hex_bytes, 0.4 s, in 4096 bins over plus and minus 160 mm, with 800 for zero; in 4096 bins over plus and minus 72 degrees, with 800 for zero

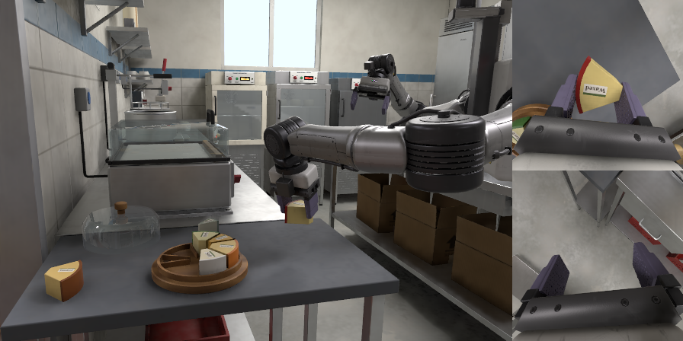R 381 43 1344, -34 82 -46, -89 -12 43, 94. L 99 253 850, 20 94 27, 81 0 -59, 56. Base. Camera 1249, 0 20 98, 100 -1 0

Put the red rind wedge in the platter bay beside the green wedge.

80080080080080080000080280180D7F280282470D800800800
